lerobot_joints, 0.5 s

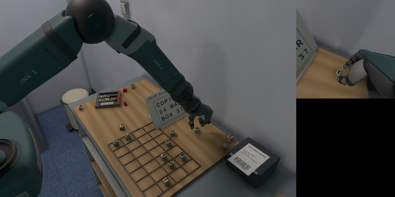R joints 7 56 89 3 15, 698 -54 61, -4 16 -99, 94 -32 -9, 18, tips 15 24 125, 15 69 126, 7 44 74. Torso joints 716. Base. Camera 207 -482 655, 43 69 -58, 82 -57 -6
{"j1.pos": 6.9, "j2.pos": 55.6, "j3.pos": 88.9, "j4.pos": 2.6, "j5.pos": 14.6, "grip.pos": 18, "thumb_x.pos": 15.0, "thumb_y.pos": 24.1, "thumb_z.pos": 124.9, "index_x.pos": 15.4, "index_y.pos": 69.2, "index_z.pos": 125.8, "middle_x.pos": 6.7, "middle_y.pos": 44.1, "middle_z.pos": 73.8, "t1.pos": 716.5, "forward.pos": 0.0, "left.pos": 0.0, "turn_left.pos": 0.0}

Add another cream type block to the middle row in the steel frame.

{"j1.pos": 6.4, "j2.pos": 59.1, "j3.pos": 86.3, "j4.pos": 1.8, "j5.pos": 13.4, "grip.pos": 19, "thumb_x.pos": 14.8, "thumb_y.pos": 24.0, "thumb_z.pos": 124.8, "index_x.pos": 15.4, "index_y.pos": 69.3, "index_z.pos": 125.8, "middle_x.pos": 6.6, "middle_y.pos": 44.0, "middle_z.pos": 73.3, "t1.pos": 716.5, "forward.pos": 0.0, "left.pos": 0.0, "turn_left.pos": 0.0}
